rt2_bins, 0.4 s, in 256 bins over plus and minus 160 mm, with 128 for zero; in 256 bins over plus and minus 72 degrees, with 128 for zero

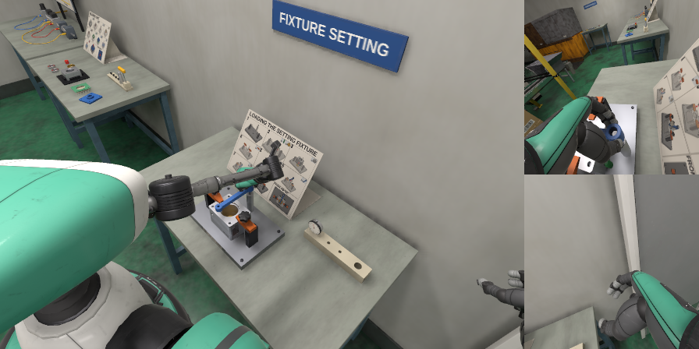R 435 -526 452, 59 49 -64, 64 -77 0, 44, tips 15 17 124, 24 76 125, 7 77 125, -10 40 66, -21 39 59. L 625 159 172, 31 12 -94, 28 -96 -3, 24, tips 16 -26 124, 22 -64 125, 7 -64 125, -10 -43 56, -22 -42 51. Base. Camera -18 -306 963, 62 39 -68, 54 -84 0

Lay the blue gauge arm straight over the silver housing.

0 128 128 128 128 128 128 137 128 128 128 128 128 128 128 128 128 128 128 128 128 128 128 127 128 120 128 124 128 233 128 128 128 128 128 128 128 128 128 128 128 128 128 128 128 128 128 128
